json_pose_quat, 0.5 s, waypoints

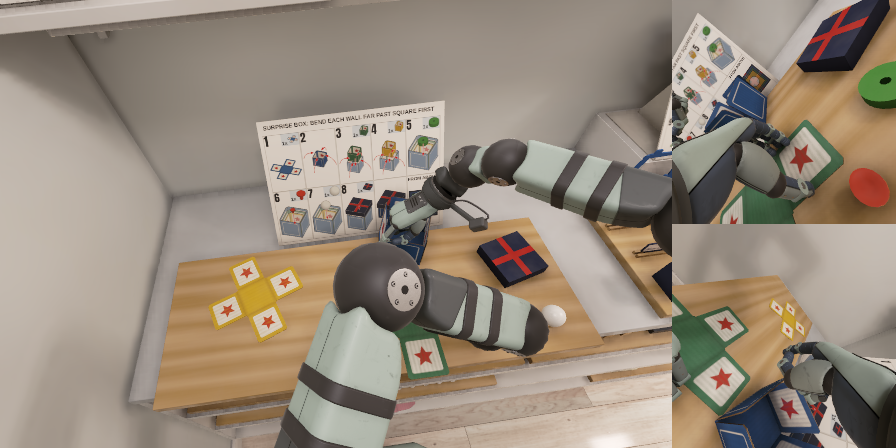R 552 -27 131, 1 -1 -100, 0 100 -1, 0, tips 28 65 80, 24 92 102, 4 34 54, -8 31 50. L 432 -100 34, 2 -1 -100, -100 -2 -2, 57, tips 12 -3 105, 17 -68 105, 3 -78 106, -10 -72 102. Base. Camera 165 133 715, 61 -4 -79, -12 -99 -5
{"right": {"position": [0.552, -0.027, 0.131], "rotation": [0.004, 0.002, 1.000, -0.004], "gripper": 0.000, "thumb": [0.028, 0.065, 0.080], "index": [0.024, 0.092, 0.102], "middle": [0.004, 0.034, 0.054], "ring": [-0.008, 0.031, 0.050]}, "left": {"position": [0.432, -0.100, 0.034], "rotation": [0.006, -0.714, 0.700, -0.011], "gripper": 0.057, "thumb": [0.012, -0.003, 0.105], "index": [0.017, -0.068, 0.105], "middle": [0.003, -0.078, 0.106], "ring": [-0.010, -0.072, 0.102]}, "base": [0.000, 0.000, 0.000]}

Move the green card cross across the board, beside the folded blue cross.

{"right": {"position": [0.553, -0.028, 0.130], "index": [0.025, 0.092, 0.102]}, "left": {"position": [0.434, -0.099, 0.030], "rotation": [0.008, -0.714, 0.700, -0.012], "gripper": 0.081, "thumb": [0.012, 0.013, 0.102], "index": [0.018, -0.087, 0.105], "middle": [0.003, -0.087, 0.106], "ring": [-0.010, -0.088, 0.103]}}
